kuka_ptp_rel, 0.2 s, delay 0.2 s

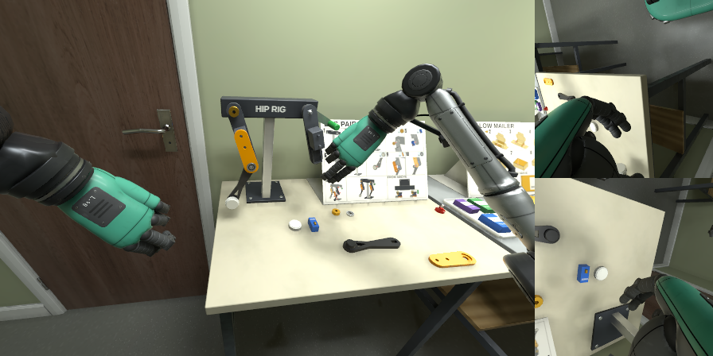R joints 82 46 -30 89 82 -101 -110, 623 -272 205, 74 -3 -67, -44 74 -51, 72, tips 15 4 124, 24 91 125, 6 90 126, -10 40 66, -21 39 59. L joints 133 65 -101 124 107 -63 -84, 494 142 161, 71 -1 -70, 47 75 47, 52, tips 15 -13 125, 24 -80 126, 6 -81 125, -10 -40 66, -21 -39 59. Torso joints 144. Base. Camera 212 -15 406, 86 -16 -48, -16 -99 4

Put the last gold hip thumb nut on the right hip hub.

R: PTP_REL {A1 -3.39, A2 0.12, A3 2.25, A4 -3.08, A5 1.27, A6 2.96, A7 11.65}
R: GRIP(72.0)
